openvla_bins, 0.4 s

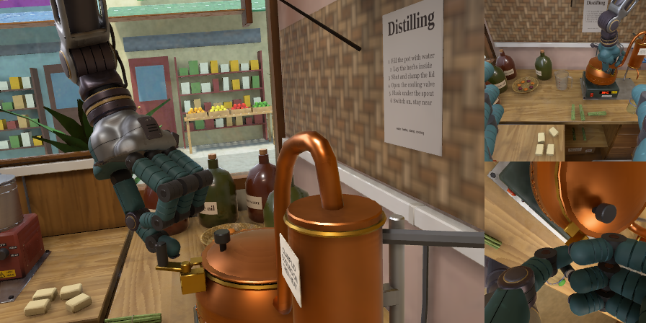R -124 136 668, 42 91 -7, 72 -37 -58, 0, tips 0 0 232, 37 18 174, 0 18 173, -37 18 174. L -775 -164 819, 98 10 17, 15 19 -97, 202, tips 0 120 232, 37 -117 234, 0 -117 234, -37 -117 234. Camera 556, -8 -98 -20

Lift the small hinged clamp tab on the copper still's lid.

121 132 111 103 96 131 0 128 128 129 128 128 128 128 128 128 128 128 128 128 128 128 128 128 128 255 128 128 128 128 128 128 128 128 128 128 128 128
